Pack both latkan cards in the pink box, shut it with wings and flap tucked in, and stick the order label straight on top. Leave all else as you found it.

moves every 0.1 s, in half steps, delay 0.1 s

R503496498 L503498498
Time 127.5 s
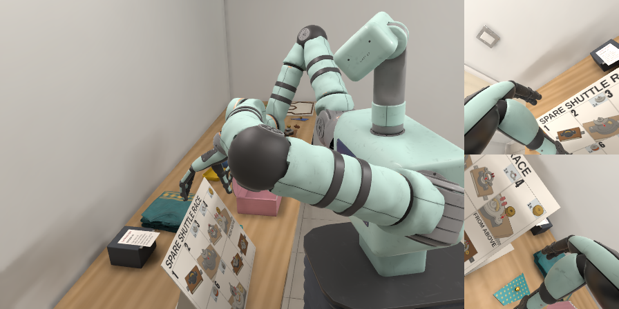C524 R500651540500600500401500489081t513490603i518589604m503590605e559546562 L480610449500600500599500511080t513510603i518411604m503411605e509558377

B500498498
B499493495
R501498502 B498487489
B497480483
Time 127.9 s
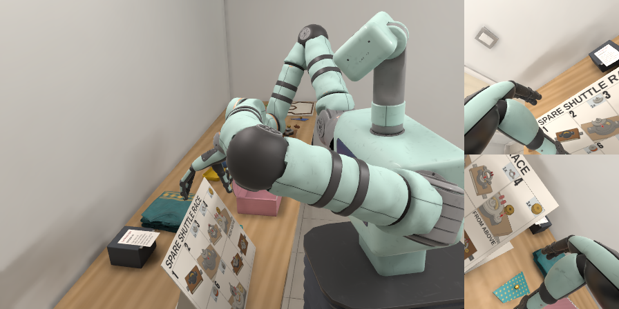C524 R501651542500600500401500490081t513490603i518589604m503590605e559546563 L480610451500600500599500510080t513510603i518411604m503411605e509558379

B495472478
B494466474
B493461469
B492455464
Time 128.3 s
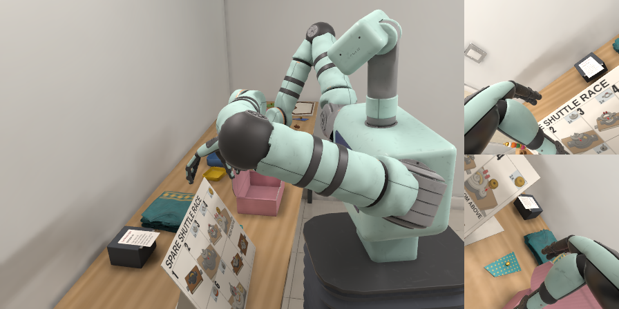C524 R509651561500600500400500497081t513490603i518589604m503590605e568546576 L482610472500600500600500503080t513510603i518411604m503411605e505558395

L503496500 B491450460
B490446456
B489442453
B488439451
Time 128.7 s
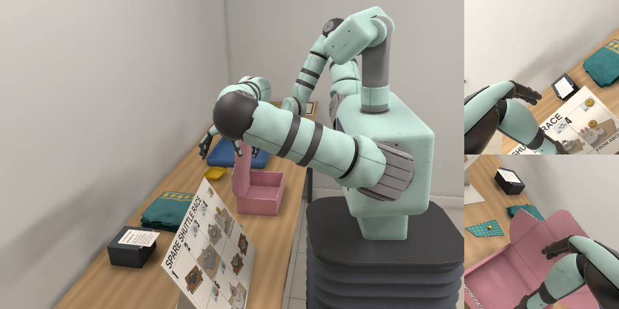C524 R526651592500600500401500510081t513490603i518589604m503590605e586546599 L488610508500600500599500490080t513510603i518411604m503411605e502558427

B487436449
B487434447
B487433446
B487432445
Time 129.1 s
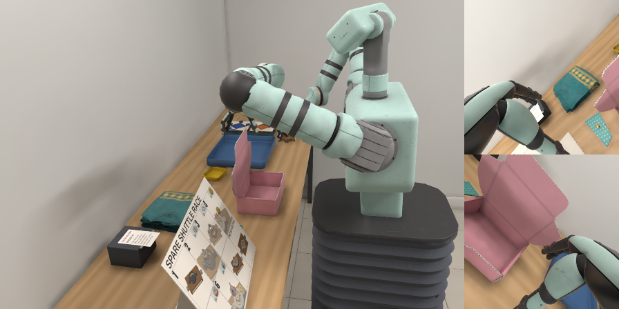C524 R554651629500600500403500526081t513490603i518589604m503590605e613546625 L503610551500600500597500474080t513510603i518411604m503411605e503558468

B487432445
B487433446
B487435448
B487437450
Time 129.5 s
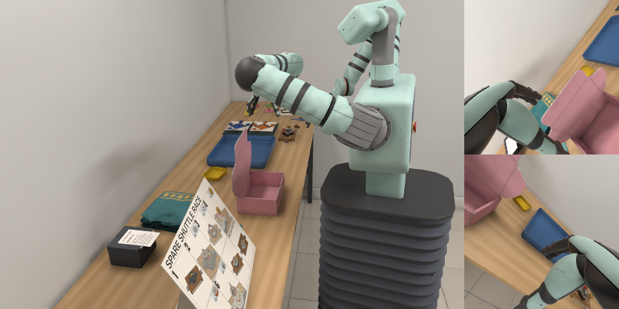C524 R588651661500600499409500542081t513490603i518589604m503590605e646546647 L525610594500600500591500458080t513510603i518411604m503411605e511558511

B488439451
B489444454
B490448458
B491452461
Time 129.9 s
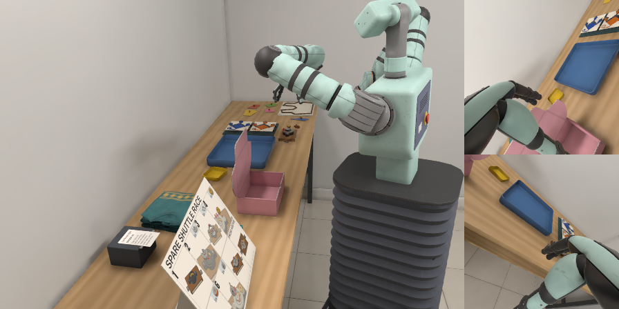C524 R623651684500600499416500554081t513490603i518589604m503590605e678546663 L550610627500600500584500445080t513510603i518411604m503411605e524558548

B493457465
B494462470
B494468475
B496475480
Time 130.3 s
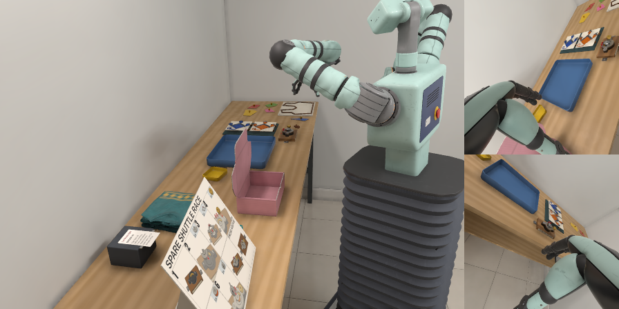C524 R648651698500600500422500563081t513490603i518589604m503590605e703546671 L570610648500600500578500437080t513510603i518411604m503411605e537558574

B497482485
B498489491
B499495496
hold
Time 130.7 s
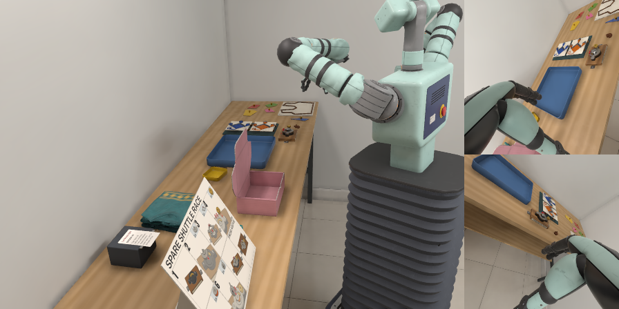C524 R659651702500600500425500566081t513490603i518589604m503590605e714546673 L579610655500600500575500434080t513510603i518411604m503411605e544558584

hold
hold
hold
hold
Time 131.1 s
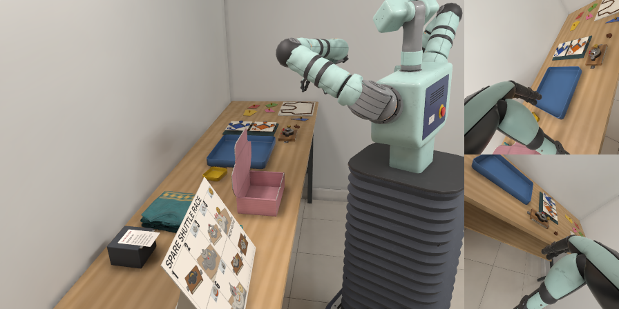C524 R658651701500600500425500566081t513490603i518589604m503590605e714546673 L578610655500600500575500434080t513510603i518411604m503411605e544558585

hold
hold
hold
R499496498
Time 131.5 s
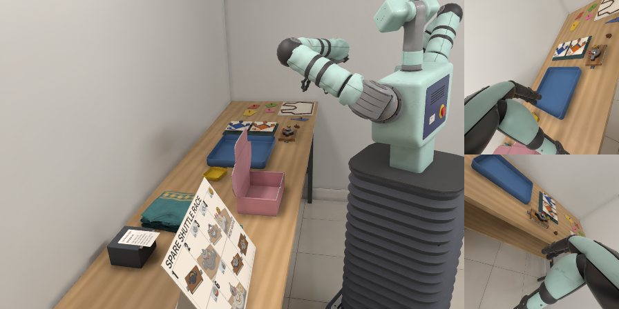C524 R659651702500600500425500566081t513490603i518589604m503590605e714546673 L578610655500600500575500434080t513510603i518411604m503411605e544558585

R491494512505500504500
R478488534513498508500e515522514
R463480561521498511500e521538521
R449472584528500514500e526556531
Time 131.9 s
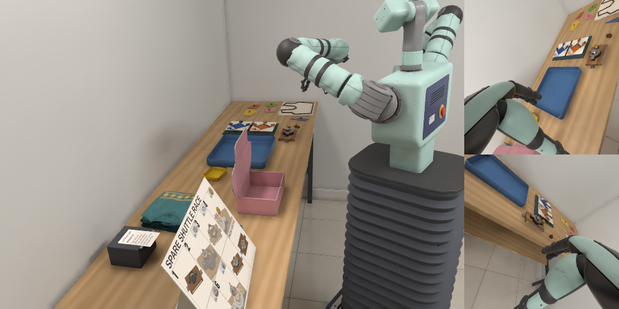C524 R655650708496600506424493565081t513490603i518589604m503590605e716548675 L578610655500600500575500434080t513510603i518411604m503411605e544558585

R436462604533502517500e527574539
R426452617536506518500e522592549
R419444624536512518500
R415442623531514514500
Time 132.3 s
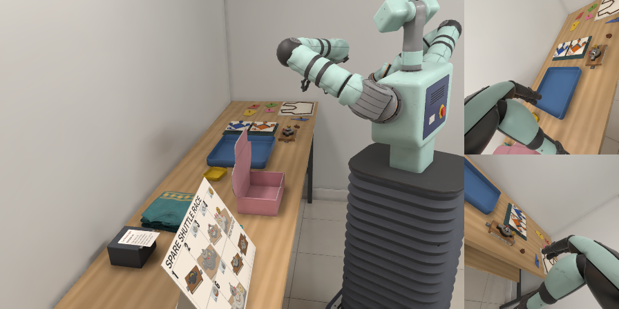C524 R640641733485594530429469563081t513490603i518589604m503590605e721563683 L578610655500600500575500434080t513510603i518411604m503411605e544558585

R412444612521516511500e467622563
R407454593510514507500e439618562
R396464569500506503500e412614557
R386476539489496498500e391604548
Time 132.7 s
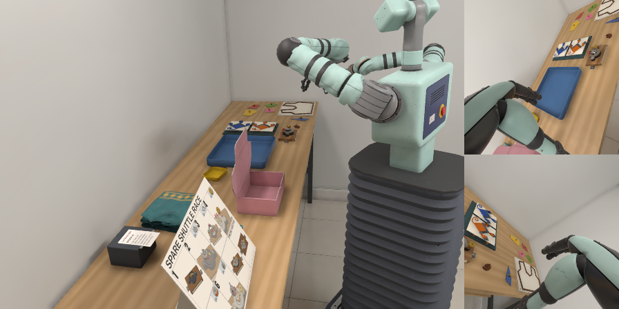C524 R621631757483590541437458566081t513490603i518589604m503590605e714588696 L578610655500600500575500434080t513510603i518411604m503411605e544558585

R374486506480484493500e372588537
R368498475473474488500e363566524
R369510446473462481500e357544510
R372512421475452477500e359524499
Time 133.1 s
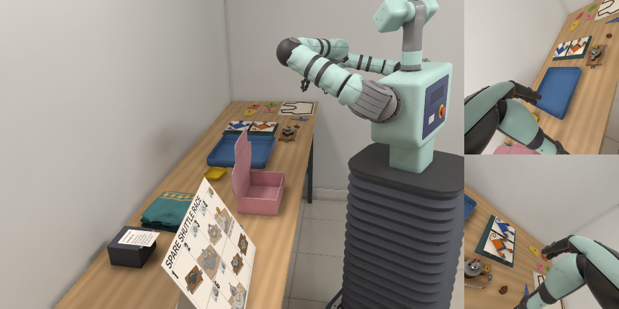C524 R593631757486597522425475562081t513490603i518589604m503590605e688607705 L578610655500600500575500434080t513510603i518411604m503411605e544558585

R384504407477446477500e369508489
R403496405484446482500e389498483
R424490417489454488500e414492483
R449490436494466492500e438492484
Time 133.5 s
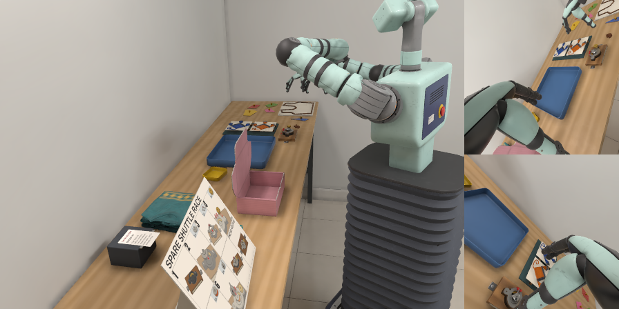C524 R569633737497600503404496529081t513490603i518589604m503590605e660609703 L578610655500600500575500434080t513510603i518411604m503411605e545557585

R471492459496480495500
R490492480
R501496494500498500500
hold
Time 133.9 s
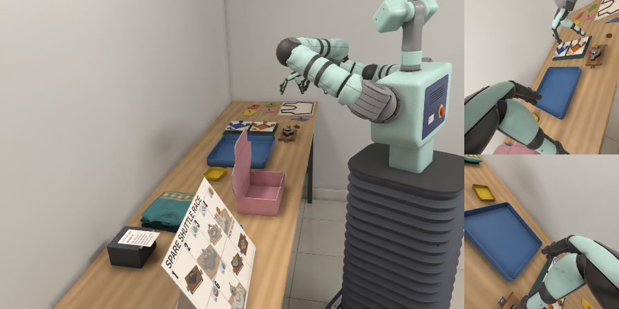C524 R564632730500600500401500517081t513490603i518589604m503590605e652608701 L578610655500600500575500434080t513510603i518411604m503411605e545557585

hold
hold
hold
R501494494
R501492494
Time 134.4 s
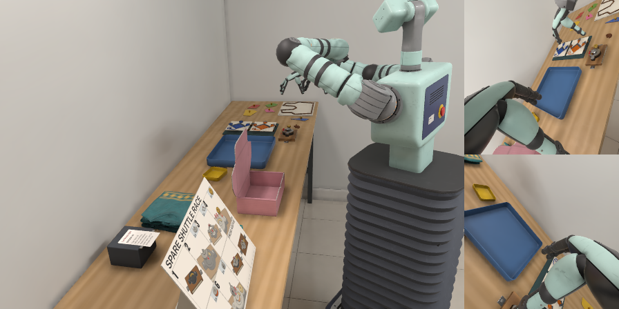C524 R564632730500600500401500516081t513490603i518589604m503590605e652608701 L578610655500600500575500434080t513510603i518411604m503411605e545557585

R501494494
hold
hold
hold
B500498501
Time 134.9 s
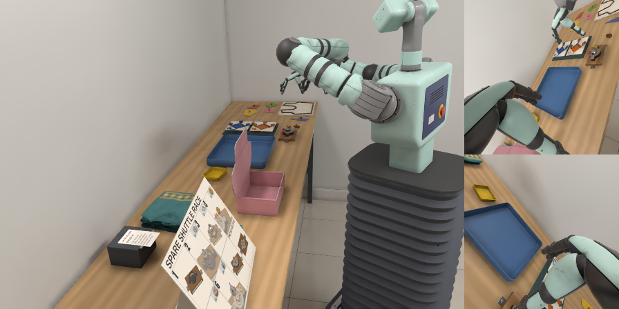C524 R564631730500600500401500516081t513490603i518589604m503590605e652608701 L578610655500600500575500434080t513510603i518411604m503411605e545557585

B502494504
B504487508
B506481512
B507475516
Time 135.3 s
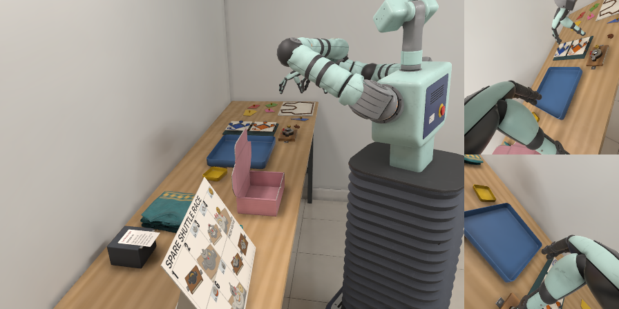C524 R563631731500600501401500515081t513490603i518589604m503590605e651608704 L578610656500600500576500435080t513510603i518411604m503411605e546558586

B509469519
B511463522
B513458526
B514453529
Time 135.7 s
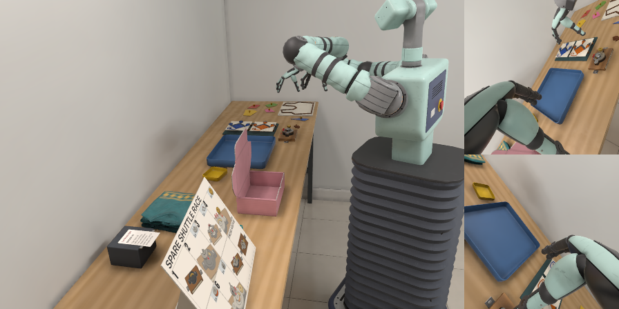C524 R560631740500600500400500509081t513490603i518589604m503590605e650608717 L580610667500600500580500440080t513510603i518411604m503411605e551558593

B516449532
B518445535
B519441537
B519439538
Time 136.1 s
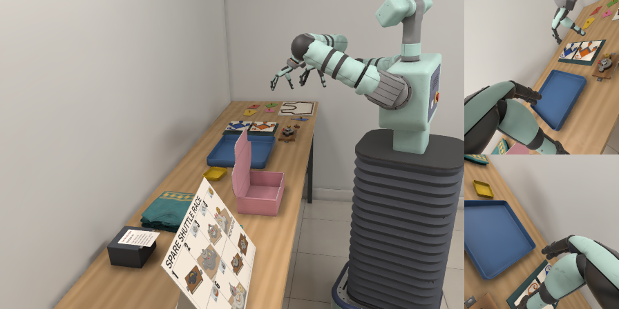C524 R553631753500600500400500498081t513490603i518589604m503590605e645608738 L581610682500600500586500449080t513510603i518411604m503411605e559558606

B520436540
B521434541
B522433542
B522432542
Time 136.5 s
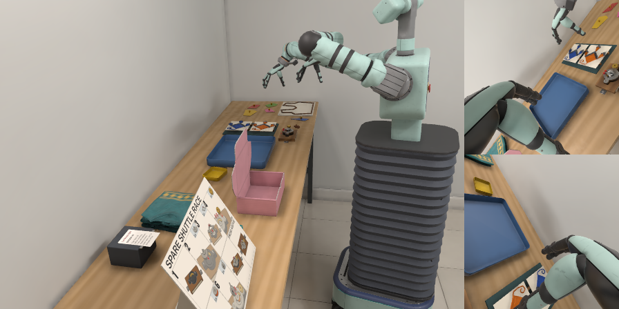C524 R544631769500600500401500486081t513490603i518589604m503590605e637608764 L580610701500600500592500460080t513510603i518411604m503411605e568558622

B522432543
B522432543
B521434541
B521435540
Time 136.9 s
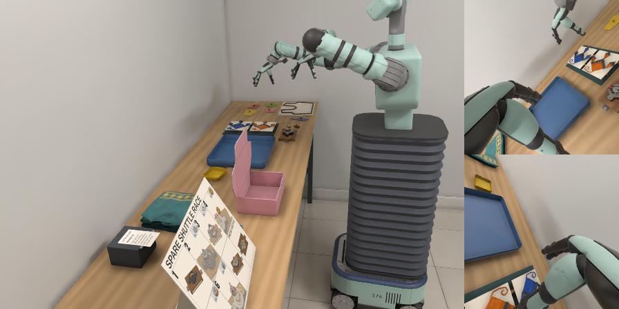C524 R531631783500600500404500473081t513490603i518589604m503590605e624608791 L576610721500600500596500472080t513510603i518411604m503411605e575558641

B520438539
B519440538
B518444535
B517447533
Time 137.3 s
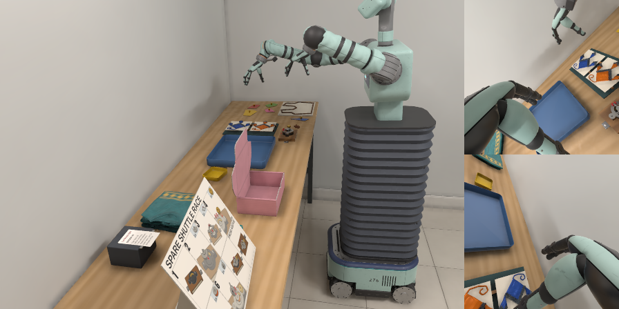C524 R518631795500600500408500462081t513490603i518589604m503590605e610608814 L570610739500600500599500484080t513510603i518411604m503411605e579558659

B515452530
B513456527
B512461524
B510467521
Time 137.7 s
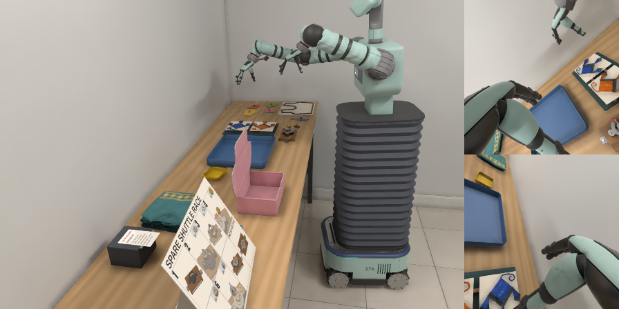C524 R508631803500600500411500453081t513490603i518589604m503590605e597608831 L565610751500600500600500493080t513510603i518411604m503411605e580558673

B508473517
B506479513
B505485510
B503491506
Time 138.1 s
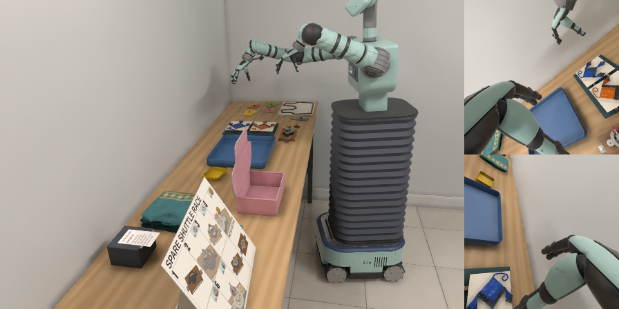C524 R502632806500600500414500449081t513490603i518589604m503590605e588608840 L561610758500600500600500498080t513510603i518411604m503411605e580557681

hold
hold
hold
R503500498 L503502498
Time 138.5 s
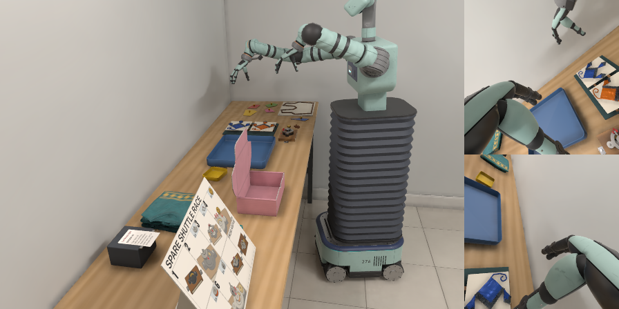C524 R501631806500600500414500449081t513490603i518589604m503590605e587608841 L561610758500600500600500499080t513510603i518411604m503411605e580557683

R501512502e496514498 L500512500e504498505
R501526502e494530499 L498524501e506500505
R500536500e493540500 L500532500e504512502
R500540497500500500500e492542503 L502538499e501518504
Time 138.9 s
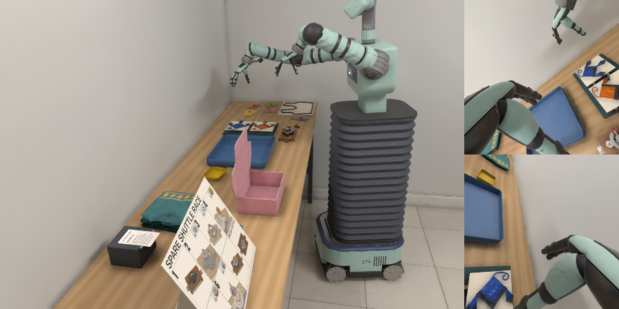C524 R501636806500600500414500449081t513490603i518589604m503590605e587611841 L560615758500600500600500499080t513510603i518411604m503411605e581557684

R502542496e494544505 L502542496e498524504
R503536498e494542505 L502538496e497526502
R503530498500500500500e491538504 L503532498e497526502
R503532498e491540504 L503532498499500498500e495528504
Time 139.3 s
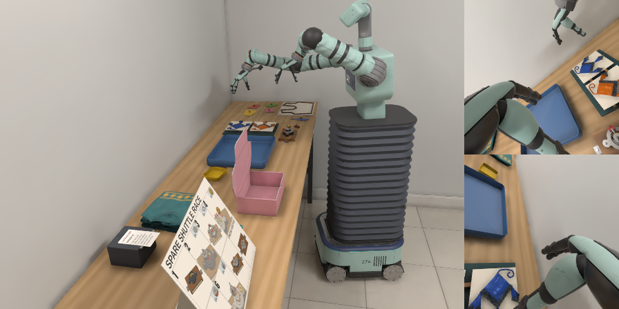C524 R501646806500600500414501449081t513490603i518589604m503590605e586621843 L560625758500600500600500498080t513510603i518411604m503411605e581562685

R502536499e491542504 L502536499e495530504
R502534499e490542507 L502534499e494530502
R503536498e490544507 L500536497e494532502
R503536498e490542507 L502536496e494532502
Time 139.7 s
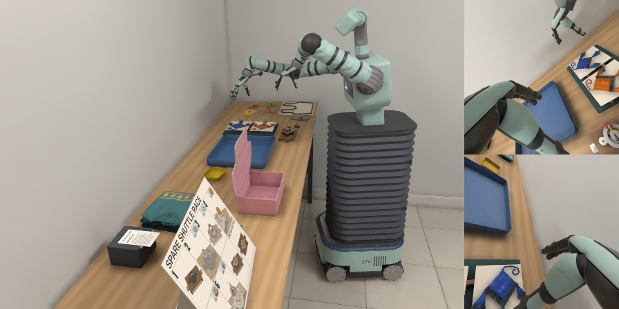C524 R501655806501600500414501449081t513490603i518589604m503590605e585630845 L560633758501600499600499498080t513510603i518411604m503411605e580568686

R502536499e490542507 L503536498502500499500e492532503
R503534498e489542506 L503534498e492532503
R503532498e489540506 L502532499e492530503
R503530498e488536507 L502530499e494530505
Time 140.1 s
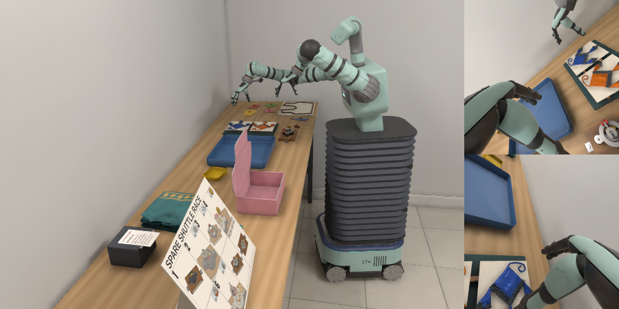C524 R501664806501600500414501449081t513490603i518589604m503590605e583640848 L560642758501600500600499498080t513510603i518411604m503411605e579574686

R503532498e489538508 L503532498e492532503
R502532499e489540508 L503534498e492532503
R502534499e489540508 L503536498e494532505
R503532498e487540510 L503534498e494532505
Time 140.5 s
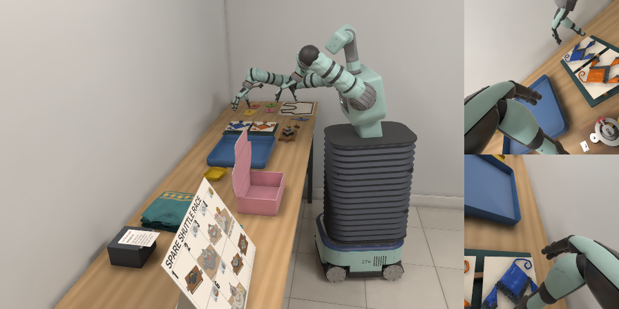C524 R501672806500600500414501449081t513490603i518589604m503590605e582649851 L560650758501600500600499498080t513510603i518411604m503411605e578580687

R503532498e488540511 L503534498e496532505
R504530499e488538511 L503532498e498530504
R504524499e488534511 L504526499500500503500e501526504
R503512498e487526510 L506516498e504520502
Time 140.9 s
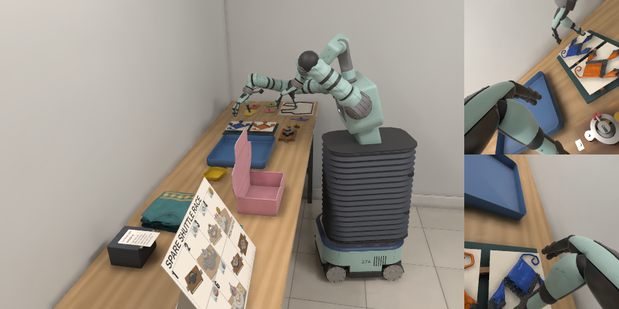C524 R501680806500600500414501449081t513490603i518589604m503590605e580657854 L560658758501600500600499498080t513510603i518411604m503411605e578586688

R503500498e492510506 L506504498e508508501
R506494498 Le507498502
R506494498
hold
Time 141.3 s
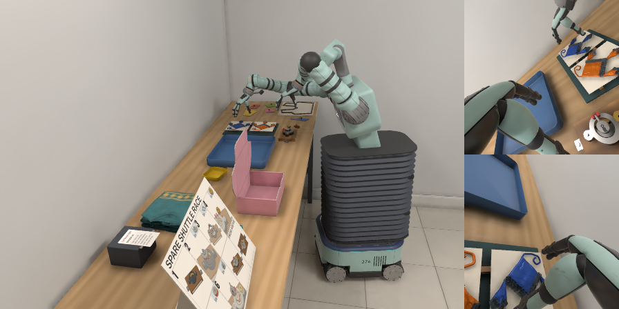C524 R501680806500600500414500449081t513490603i518589604m503590605e579659857 L561659758500600500600500498080t513510603i518411604m503411605e580587688

R500502497500500500500
L499500498
R480506503t500505501i500495501m500495500
R449512509 L503498498
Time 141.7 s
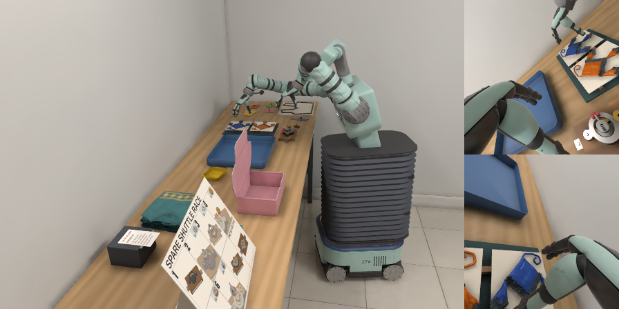C524 R500680806500600500414500449081t513490603i518589604m503590605e579660856 L561659758500600500600500498080t513510603i518411604m503411605e580587688

R450512507m500495500
R477506500t500505501i500497501m500499500
Rt500501500i500499500m500499500
Ri500501500
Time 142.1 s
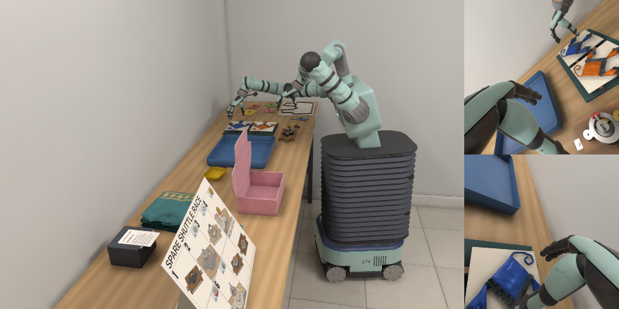C524 R492683808501600500414501449076t513496605i518583606m503585605e574661851 L561659758500600500600500498080t513510603i518411604m503411605e580587688

Rt500498500i500501500
R503518500t500499500i500501500
R501548502
R503558500
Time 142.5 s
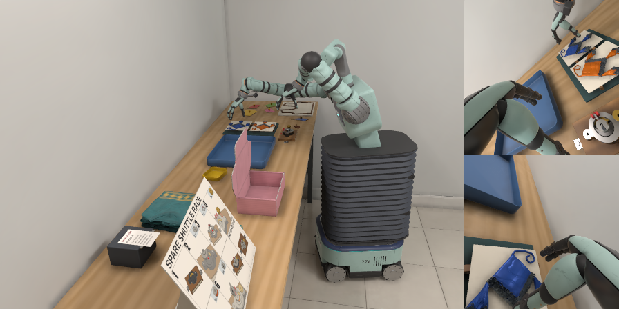C524 R493686808500600500414500449077t513495605i518584606m503584605e575662851 L561659758500600500600500498080t513510603i518411604m503411605e580587688

R504548499
R503534498
R503520498
R502510499501502502500
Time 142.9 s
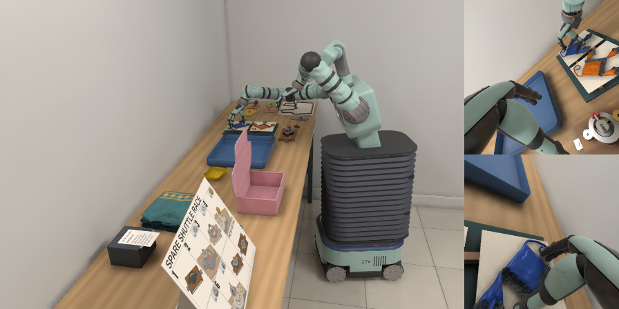C524 R493696808500600500414500449077t513495605i518584606m503584605e577667852 L561659758500600500600500498080t513510603i518411604m503411605e580587688

hold
R502502499500500500500
hold
R502502499m500498501
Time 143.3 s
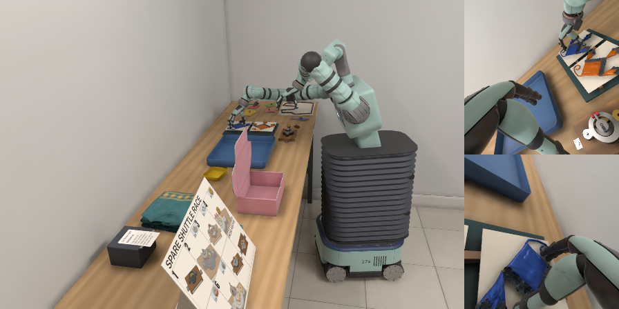C524 R493697808499600500414499449077t513495605i518584606m504584605e577668852 L561659758500600500600500498080t513510603i518411604m503411605e580587688

Rt500505500i500496500m500494501
R502504499
hold
Rt500505500i500497499
Rt500506500i500497499
Rt500506500i500496500
Rt500507500i500499500
Rt500507500
Rt500507500
Rt500507500m500499500
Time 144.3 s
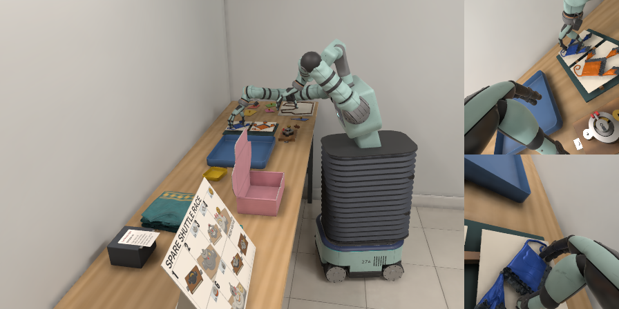C524 R493697808499600500414499449065t513503604i518578605m504583605e577668852 L561659758500600500600500498080t513510603i518411604m503411605e580587688

Rt500507500
Rt500507500
Rt500507501
Rt500507501
Rt500505501i500496501m500498501
Rt500509500i500493501m500496501
Rt501511500i500492501
hold
Ri500494500
Rm500496500
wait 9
R502490499 L486510518500514500500t500497501i500503501m500503500
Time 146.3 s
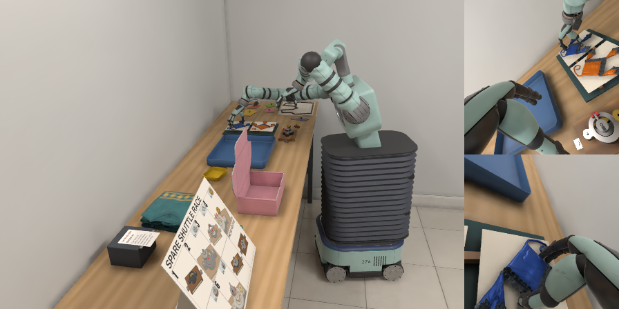C524 R493697808500600500414500449062t513505604i518577605m504581605e577668851 L561659758500600500600500498080t513510603i518411604m503411605e580587688

R502472499 L472520536500528500500t500495501i500505501m500505500
R502442499i499492501m500500501 L467524543500532500500m500505500
R500418497 L469524541501534502500t500495501i500504501m500502500
R488412497 L470524540501534502500t500499500i500501500m500501500
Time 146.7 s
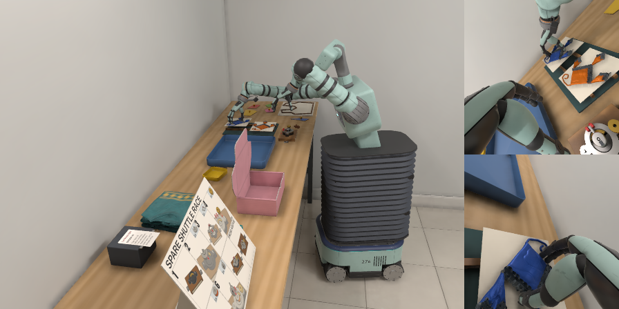C524 R492689808500600500414500449060t513506605i518578605m504580605e576665852 L554664766501600499598499479077t513505604i518416605m503415605e574594690

R468412497 L471524542503534500500
R448418497 L469524541503534500500t500501500i500499500
R442428499 L466524541503534500500
R463456498 L467526543503534500500
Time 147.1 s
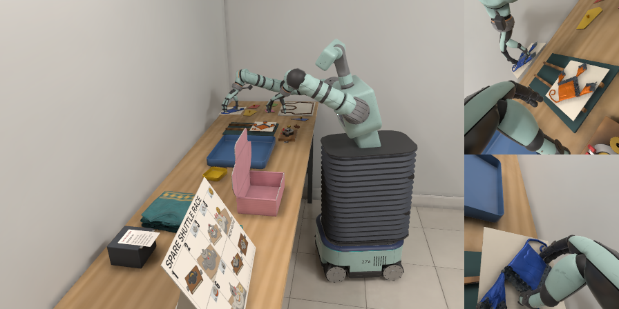C524 R483671808500600500414500449060t513506605i517578605m504580606e569654845 L548670776500600499589499455077t513505605i518416606m503415605e565606692

R490482497 L470526543503534500500
L471524545501534502500
L470524543501534502500
L467524543503534500500
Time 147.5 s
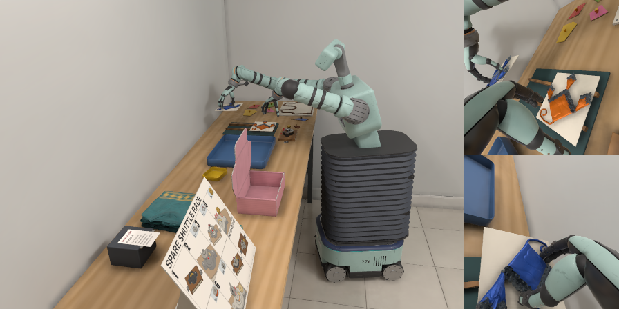C524 R480667808500600500414500449060t513506605i517578605m504580606e565650839 L540676786500600499575499433077t513505605i518416606m503416605e560618696

L466524541503534500500
L469524541503534500500
L472524539503530500500
L483514523502518503500
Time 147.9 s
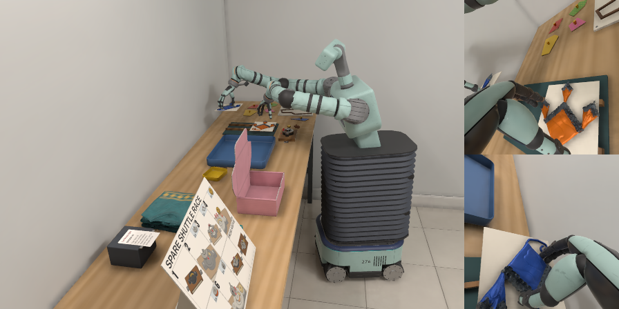C524 R480667808500600500414500449060t513506605i517578605m504580606e565650839 L533682795501600499555499417077t513505605i518416606m503416605e557631702

L495502506502506503500
hold
Rt499509499i500491500
R503498498
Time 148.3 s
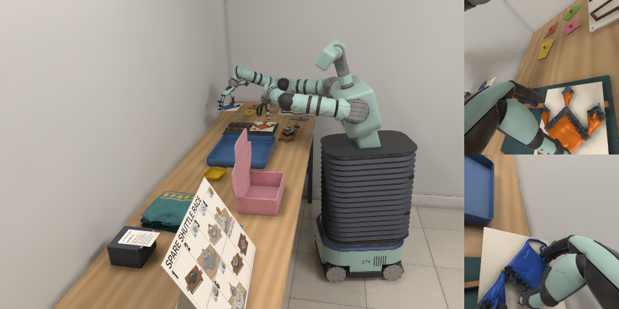C524 R480667808499600500414500449060t513506605i517578605m504580606e565650839 L531683798500600500551500414077t513505605i518416606m503416605e557635705

hold
L503496498
R504498499 L505494496
Rt502510500i500493501m500500499
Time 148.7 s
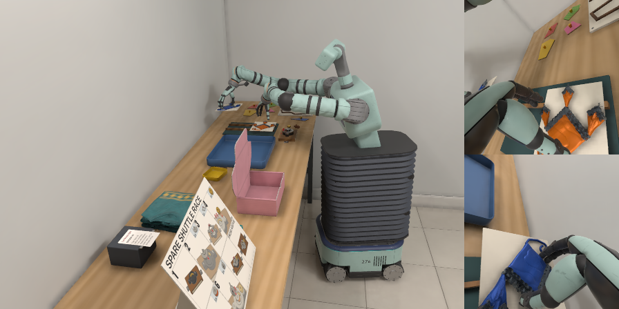C524 R480667808500600500414500449060t511506604i518578605m504580606e565650839 L531683798500600500551500414077t513505605i518416606m503416605e557635704

hold
hold
Rt502509500i499491500m500499500 L503528500
L503556500
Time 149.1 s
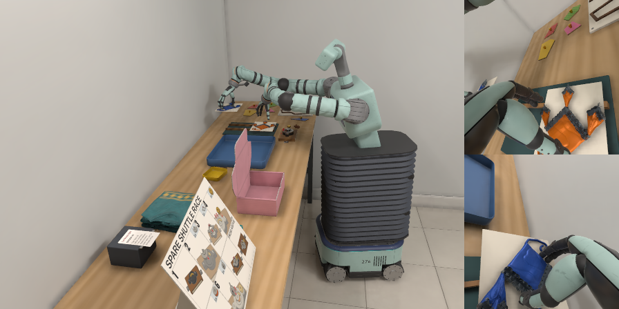C524 R480667808499600500414500449060t512507604i518579605m504581605e565650840 L531683798500600500551500414077t513505605i518416606m503416605e557634704

L502554499
L503542498
L503528498
R503496498 L503516498
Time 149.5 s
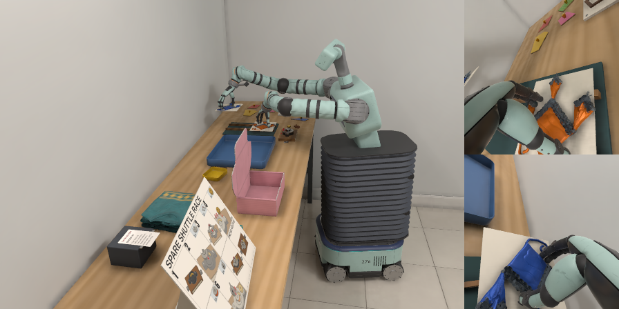C524 R480667808500600500414500449060t513506604i518578605m504580605e565650840 L531695798500600500551500414077t513505605i518416606m503416605e556641705

hold
L503500498
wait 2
Lt500496500i500503500m500506501
hold
Lt500496500i500503500
